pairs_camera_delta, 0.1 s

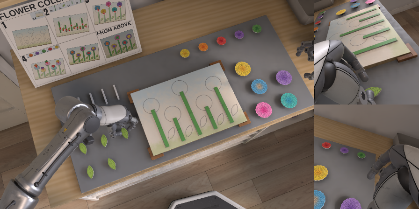R 471 -130 1021, -28 35 90, -16 -94 31, 40, tips 13 12 129, 16 89 130, 7 47 80, -11 44 72. L -110 93 1067, 13 54 83, -88 45 -15, 8, tips 17 -34 122, 18 -68 124, 7 -47 80, -11 -43 71. Base. Camera 1089, 0 -31 -95

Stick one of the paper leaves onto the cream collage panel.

R: position x=+0 y=+0 z=+0 grip=+1 thumb thumb_x=+0 thumb_y=-1 thumb_z=+0 index index_x=-1 index_y=+0 index_z=+0 middle middle_x=+0 middle_y=+0 middle_z=+0 ring ring_x=+0 ring_y=+0 ring_z=+0 | L: position x=+0 y=+5 z=+12 rotation rx=+0.0 ry=+0.1 rz=-0.5 grip=+3 thumb thumb_x=+0 thumb_y=+2 thumb_z=+0 index index_x=+0 index_y=-2 index_z=+0 middle middle_x=+0 middle_y=+1 middle_z=-1 ring ring_x=+0 ring_y=+0 ring_z=-1 | base forward=+0 left=+0 turn_left=+0.0
